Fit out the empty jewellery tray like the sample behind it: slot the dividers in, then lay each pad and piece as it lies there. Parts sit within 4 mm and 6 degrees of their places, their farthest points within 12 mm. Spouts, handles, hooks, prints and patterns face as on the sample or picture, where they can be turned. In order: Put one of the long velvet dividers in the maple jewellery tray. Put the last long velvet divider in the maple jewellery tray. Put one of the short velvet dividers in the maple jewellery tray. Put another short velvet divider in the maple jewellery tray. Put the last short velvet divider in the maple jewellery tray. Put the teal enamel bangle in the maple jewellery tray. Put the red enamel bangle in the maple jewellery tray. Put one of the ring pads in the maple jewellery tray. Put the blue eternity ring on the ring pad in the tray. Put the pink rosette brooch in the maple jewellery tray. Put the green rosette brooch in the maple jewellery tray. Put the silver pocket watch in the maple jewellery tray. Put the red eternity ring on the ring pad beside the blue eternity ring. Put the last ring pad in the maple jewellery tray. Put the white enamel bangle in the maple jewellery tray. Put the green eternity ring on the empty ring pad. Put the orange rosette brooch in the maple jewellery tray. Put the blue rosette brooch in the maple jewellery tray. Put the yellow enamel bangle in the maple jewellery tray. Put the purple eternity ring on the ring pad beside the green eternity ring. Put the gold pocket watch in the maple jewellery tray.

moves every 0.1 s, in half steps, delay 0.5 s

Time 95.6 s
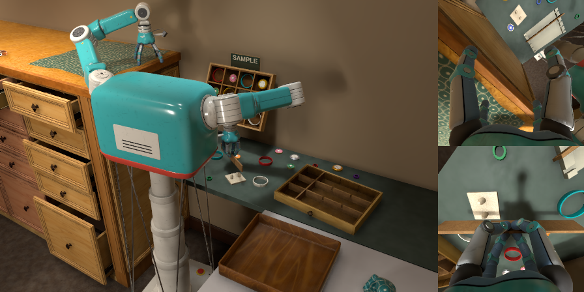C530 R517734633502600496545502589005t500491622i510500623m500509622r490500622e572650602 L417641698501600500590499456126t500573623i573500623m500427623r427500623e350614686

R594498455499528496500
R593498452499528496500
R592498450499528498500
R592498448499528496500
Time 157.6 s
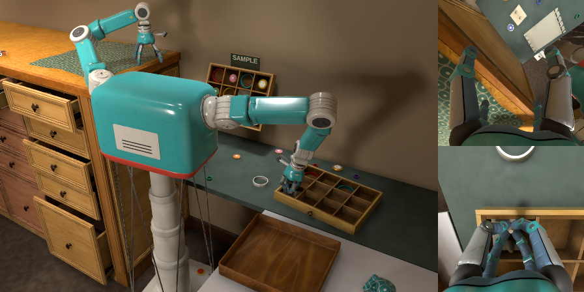C530 R570747584482597515598517510007t500490623i510500623m500511623r489500623e581635536 L416641698501600500590499456126t500573623i573500623m500427623r427500623e350614686

Rt500498500i502500500m500502500r498500500
Rt500498500i502500500m500502500r498500500
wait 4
Ri501500500
hold
hold
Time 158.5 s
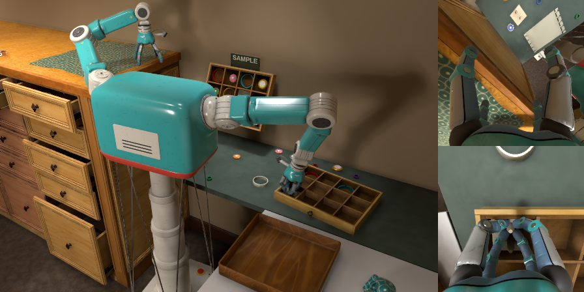C530 R570747584482597516598517510014t500486623i513500623m500514623r486500623e581635536 L416641698501600500590499456126t500573623i573500623m500427623r427500623e350614686

R498478499i501500500
R498462501
R500470500i501500500
Rt500499500
Rm500501500r499500500
hold
R497496503501498498500t500496500i504500500m500504500r496500500
R486480527501490496500t500488500i512500500m500512500r488500500
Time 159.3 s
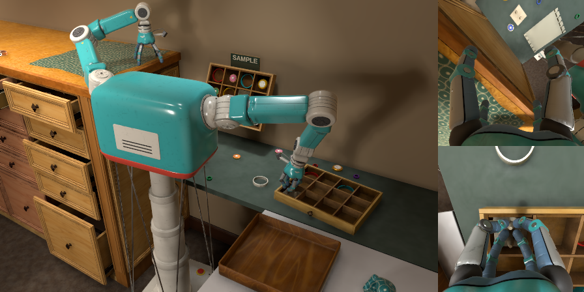C530 R570742584482597516598517509014t500486623i514500623m500514623r486500623e580632534 L416641698501600500590499456126t500573623i573500623m500427623r427500623e350614686

R474464553502482494500t500483500i518500500m500518500r482500500
R464470575502474494500t500486500r485500500
R452484586500470492500
R445494588500468492500
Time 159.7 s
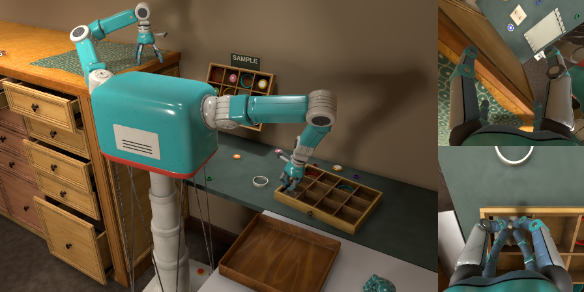C530 R570742584482597516598516510017t500485623i515500623m500515623r485500623e580632534 L416641698501600500590499456126t500573623i573500623m500427623r427500623e350614686

R440496585502468492500e517534586
R435496581502466492500e512536589
R432496578503466490500e506538593
R429498573502466492500e496536599
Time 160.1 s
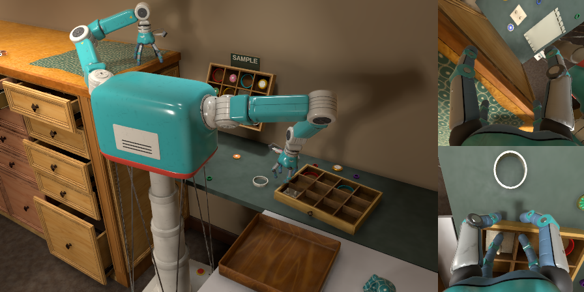C530 R563737600484598513595511528049t500468623i531500623m500531623r469500623e582635541 L416641698501600500590499456126t500573623i573500623m500427623r427500623e350614686

R426498570500466492500
R422498567500468492500
R420498566500468494500
R419498564500466494500
